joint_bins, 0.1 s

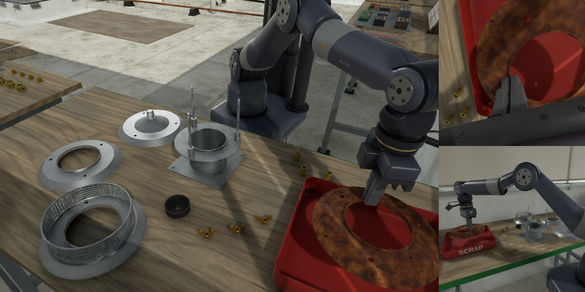R joints -54 56 35 0 90 -64, 420 506 108, -1 -1 -100, 88 48 -1, 2. Torso joints 424. Base. Camera 891 509 507, -64 -49 -60, -61 79 0

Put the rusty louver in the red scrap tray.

128 129 129 128 126 128 0 128 128 128 128
